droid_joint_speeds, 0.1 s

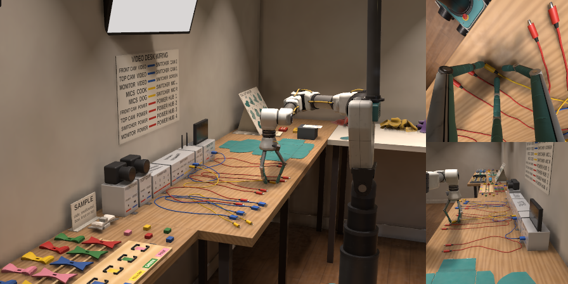R joints 89 38 -96 132 83 -86 81, 425 -54 17, -1 0 -100, 97 25 -1, 41, tips 0 -41 200, 17 10 200, -17 10 200. Torso joints 335. Base. Camera -155 2176 717, 35 -91 -22, -93 -36 0

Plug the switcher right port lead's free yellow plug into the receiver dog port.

[-0.01, 0.01, -0.01, 0.02, -0.01, 0.00, 0.01, 0.77, 0.000, 0.004, -0.010, 0.000, 0.000, 0.000, 0.000, 0.000, 0.000, 0.000, 0.000, 0.000, 0.00]
